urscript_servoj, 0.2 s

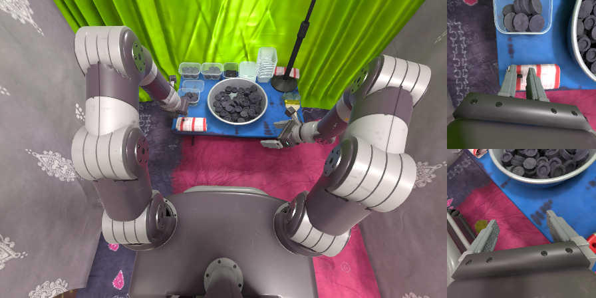R joints 22 22 45 104 92 42 12, 423 -178 59, 39 56 -73, 83 -55 2, 94. L joints 3 32 19 105 63 5 104, 512 193 69, 36 -6 -93, -18 -98 0, 23. Torso joints 134. Camera 5 2 739, 45 1 -89, 3 -100 0
servoj([0.3902, 0.3816, 0.7810, 1.8111, 1.6075, 0.7285, 0.2155]) # right
rq_move(0) # right
servoj([0.0505, 0.5638, 0.3398, 1.8264, 1.1040, 0.0922, 1.8192]) # left
rq_move(193) # left
set_torso([0.134])

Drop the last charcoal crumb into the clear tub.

servoj([0.0527, 0.5921, 0.2884, 1.8571, 1.0781, 0.0939, 1.8431]) # left
